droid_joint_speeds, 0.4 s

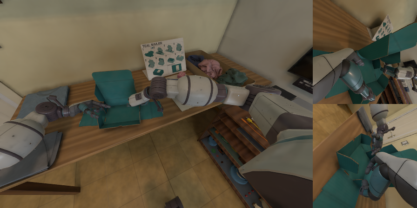R joints 79 54 -65 123 44 -53 -14, 670 -116 74, 49 -15 -86, 29 96 0, 11, tips 25 36 133, 27 80 134, 9 55 85. L joints 79 46 -62 82 130 -60 18, 703 103 86, -60 -77 -20, -77 50 39, 72, tips 21 8 153, 22 -117 156, 8 -54 93. Torso joints 404. Base. Camera 211 -34 592, 60 -27 -75, -42 -91 0

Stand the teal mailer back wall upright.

[0.18, -0.27, -0.01, 0.14, -0.30, -0.34, 0.22, 0.81, -0.001, -0.006, 0.001, -0.001, 0.003, 0.001, 0.000, -0.004, 0.015, 0.00, 0.00, 0.00, 0.01, 0.00, 0.00, 0.01, 0.31, 0.000, 0.000, 0.000, 0.000, 0.000, 0.000, 0.001, -0.003, -0.002, -0.001, 0.000, 0.000, 0.000]
